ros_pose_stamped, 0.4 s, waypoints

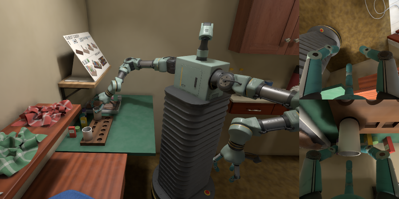R 557 -460 918, 55 -37 -75, 80 51 33, 51, tips 0 -37 147, 32 20 147, -22 13 144. L 245 416 905, 0 0 -100, 50 87 0, 60, tips 0 38 146, 33 -19 146, -33 -19 146. Base. Camera 857 648 1511, -52 -74 -43, -82 57 4
right_pose: {position: {x: 0.5571, y: -0.4600, z: 0.9181}, orientation: {x: 0.496, y: 0.793, z: -0.012, w: 0.354}}
right_gripper: {position: 0.0510}
right_thumb: {thumb_x: 0.0000, thumb_y: -0.0373, thumb_z: 0.1468}
right_index: {index_x: 0.0322, index_y: 0.0196, index_z: 0.1471}
right_middle: {middle_x: -0.0220, middle_y: 0.0126, middle_z: 0.1441}
left_pose: {position: {x: 0.2448, y: 0.4159, z: 0.9046}, orientation: {x: -0.257, y: -0.966, z: 0.001, w: 0.000}}
left_gripper: {position: 0.0599}
left_thumb: {thumb_x: 0.0000, thumb_y: 0.0378, thumb_z: 0.1465}
left_index: {index_x: 0.0328, index_y: -0.0188, index_z: 0.1465}
left_middle: {middle_x: -0.0331, middle_y: -0.0191, middle_z: 0.1465}
base: {forward: 0.0000, left: 0.0000, turn_left: 0.000}

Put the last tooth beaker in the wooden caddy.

right_pose: {position: {x: 0.5580, y: -0.4589, z: 0.9123}, orientation: {x: 0.496, y: 0.793, z: -0.012, w: 0.354}}
right_gripper: {position: 0.0349}
right_thumb: {thumb_x: 0.0000, thumb_y: -0.0264, thumb_z: 0.1438}
right_index: {index_x: 0.0223, index_y: 0.0065, index_z: 0.1431}
right_middle: {middle_x: -0.0210, middle_y: 0.0116, middle_z: 0.1431}
left_pose: {position: {x: 0.2448, y: 0.4158, z: 0.9047}, orientation: {x: -0.257, y: -0.966, z: 0.001, w: 0.000}}
left_gripper: {position: 0.0598}
left_thumb: {thumb_x: 0.0000, thumb_y: 0.0379, thumb_z: 0.1464}
left_index: {index_x: 0.0328, index_y: -0.0189, index_z: 0.1464}
left_middle: {middle_x: -0.0332, middle_y: -0.0192, middle_z: 0.1464}
